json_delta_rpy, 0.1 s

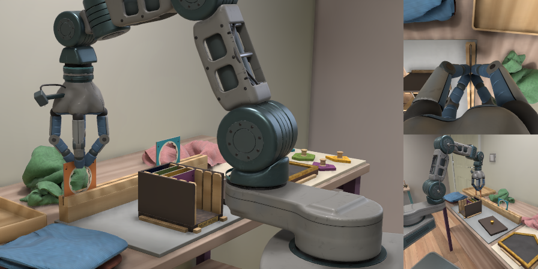R 582 -184 912, 0 0 -100, 35 -94 0, 7, tips 0 -13 158, 13 0 157, 0 13 158, -14 0 157. Base. Camera 62 1061 1248, 21 -96 -21, -98 -21 2

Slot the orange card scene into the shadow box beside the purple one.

{"arm": {"position": {"x": -2.0, "y": 0.5, "z": 13.7}, "grip": 0.00}}
